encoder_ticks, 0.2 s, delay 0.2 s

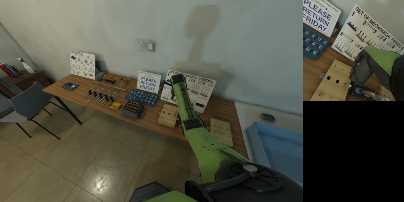R joints 41 19 74 -94 33, 628 -353 189, -12 12 -98, 72 -68 -17, 0, tips 18 36 107, 19 54 108, 6 44 67, -10 41 60. Torso joints 760. Base. Head -17 45. Camera 126 -25 737, 67 -20 -71, -29 -96 0
2516,2267,2890,981,2428,0,18,36,107,19,54,108,6,44,67,-10,41,60,760,0,0,2048,1857,2564

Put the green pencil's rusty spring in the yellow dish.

2517,2266,2892,980,2428,0,18,38,106,19,52,106,6,44,67,-10,41,60,760,55,6,2205,1857,2564
